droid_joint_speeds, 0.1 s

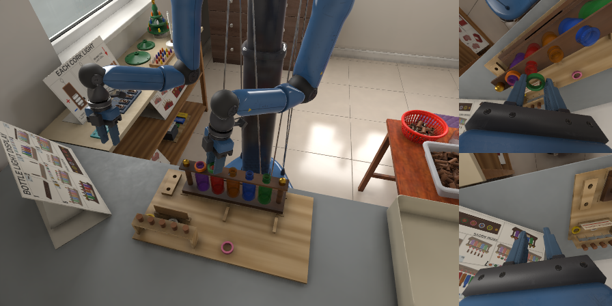R joints 38 1 114 8 -105 -36, 399 -429 197, 21 1 -98, -1 100 1, 33. L joints -38 6 106 1 -100 -6, 411 -53 186, 15 -15 -98, 71 71 0, 37. Torso joints 774. Base. Camera 937 157 855, -65 -20 -74, -26 96 -3

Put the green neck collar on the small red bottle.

[0.00, -0.01, 0.01, 0.00, 0.00, 0.00, 0.65, -0.07, -0.12, 0.14, -0.02, -0.01, 0.07, 1.00, 0.000, 0.000, 0.000, 0.00]
